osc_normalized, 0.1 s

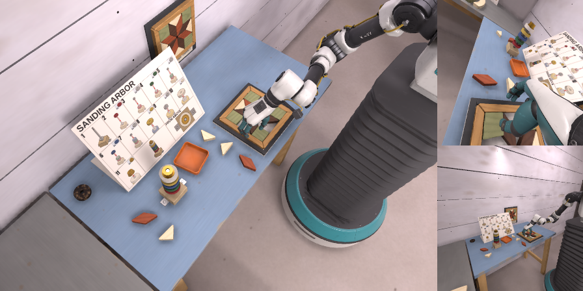R 395 -383 66, 0 -1 -100, 93 -36 0, 47, tips 15 16 124, 24 78 125, 7 78 125, -10 40 66, -22 39 60. Base. Camera 940 -83 1051, -37 -31 -88, -68 73 3

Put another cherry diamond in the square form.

[0.049, 0.035, 0.000, -0.002, 0.001, 0.108, 0.02, 0.000, 0.000, 0.000, 0.000, 0.000, 0.000, 0.000, 0.000, 0.000, 0.000, 0.000, 0.000, 0.000, 0.000, 0.000, 0.000, 0.000, 0.000]
